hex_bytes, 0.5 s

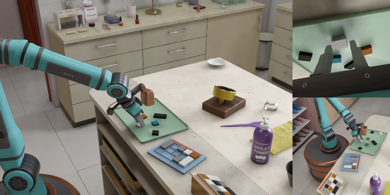R -51 823 1325, 36 91 22, -52 0 85, 35. Camera 849, -1 47 88, 100 3 0

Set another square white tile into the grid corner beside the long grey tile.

802800803800800801D30
